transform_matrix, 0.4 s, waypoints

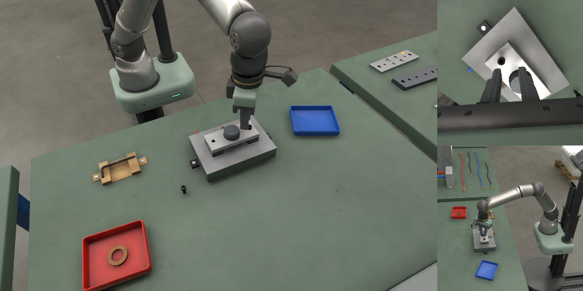R 581 200 973, 0 0 -100, 82 -57 0, 25. Camera 990 -27 1443, -59 22 -77, 39 92 -4
matrix: 0.573 0.820 -0.003 0.581 0.820 -0.573 0.001 0.200 0.000 -0.003 -1.000 0.973; gripper: 0.025

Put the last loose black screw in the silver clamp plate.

matrix: -0.067 0.998 -0.003 0.601 0.998 0.067 -0.001 0.145 0.000 -0.003 -1.000 0.977
